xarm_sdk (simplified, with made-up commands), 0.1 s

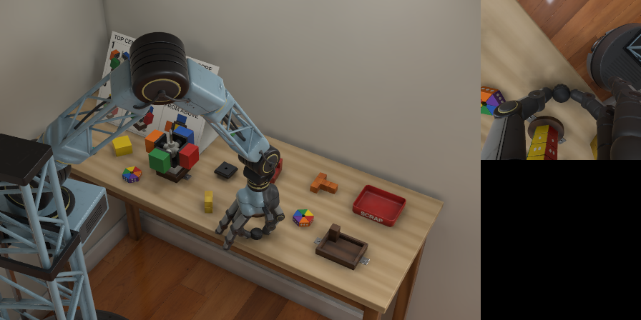R 324 -492 23, 0 0 -100, -56 83 0, 33, tips 0 -28 175, 30 95 176, 0 28 177, -30 102 174. Camera -988 -895 1475, 71 25 -66, 33 -94 0
arm.set_servo_cartesian([323.6, -491.5, 22.8, 179.9, 0.0, -146.1])
arm.set_gripper_position(183)
arm.move_thumb(0.0, -28.1, 174.9)
arm.move_index(30.3, 94.9, 176.4)
arm.move_middle(0.0, 27.9, 177.5)
arm.move_ring(-30.3, 101.9, 174.1)

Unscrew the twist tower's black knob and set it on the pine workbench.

arm.set_servo_cartesian([323.6, -491.7, 28.7, 179.8, 0.0, -146.1])
arm.set_gripper_position(307)
arm.move_thumb(0.0, -42.1, 175.9)
arm.move_index(30.3, 111.9, 167.4)
arm.move_middle(0.0, 39.9, 178.5)
arm.move_ring(-30.3, 113.9, 166.1)
